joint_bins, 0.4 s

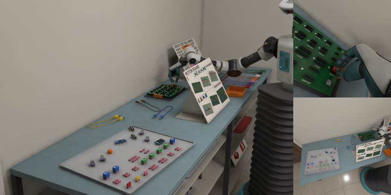R joints 26 51 86 27 -81 38, 498 -597 65, -3 1 -100, 73 -69 -3, 11, tips 15 34 125, 24 60 126, 6 60 126, -10 41 66, -21 39 59. Torso joints 280. Base. Camera 1348 1605 722, -27 -91 -31, -96 28 0

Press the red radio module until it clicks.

178 97 80 88 92 84 0 128 133 128 128 122 128 128 122 128 128 128 128 128 128 128 128 128 128 128
